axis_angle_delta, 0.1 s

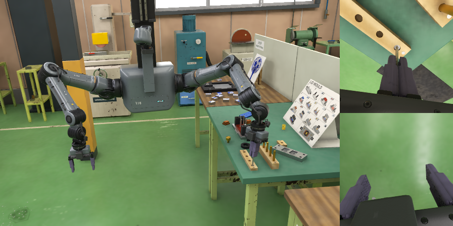R 363 -393 782, 0 0 -100, 0 -100 0, 94. L 606 433 897, 5 -11 -99, 91 42 0, 5. Base. Camera 1717 -99 1574, -92 12 -36, 15 99 -4

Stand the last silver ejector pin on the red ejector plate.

right position: 0.0 0.0 0.0
left position: 0.0 0.0 0.6; gripper: 0.0
